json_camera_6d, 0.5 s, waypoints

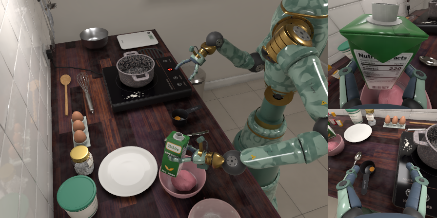R 77 -140 1020, -69 72 6, -55 -57 61, 76, tips 0 -44 96, 0 44 97. L 35 130 786, -90 -9 43, 43 -35 83, 48, tips 0 28 96, 0 -31 97. Camera 773, 0 -73 -68
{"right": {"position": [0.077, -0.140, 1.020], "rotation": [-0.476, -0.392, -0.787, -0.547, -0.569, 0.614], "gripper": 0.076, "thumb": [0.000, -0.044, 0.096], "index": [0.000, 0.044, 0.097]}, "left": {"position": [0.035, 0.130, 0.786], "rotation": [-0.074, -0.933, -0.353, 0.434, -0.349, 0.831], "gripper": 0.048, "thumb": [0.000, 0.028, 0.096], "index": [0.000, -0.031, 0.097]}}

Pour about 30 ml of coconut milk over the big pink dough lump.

{"right": {"position": [0.077, -0.140, 1.020], "rotation": [-0.476, -0.392, -0.787, -0.547, -0.569, 0.614], "gripper": 0.076, "thumb": [0.000, -0.044, 0.096], "index": [0.000, 0.044, 0.097]}, "left": {"position": [0.043, 0.184, 0.736], "rotation": [-0.031, -0.995, -0.092, 0.288, -0.097, 0.953], "gripper": 0.033, "thumb": [0.000, 0.006, 0.090], "index": [0.000, 0.003, 0.087]}}
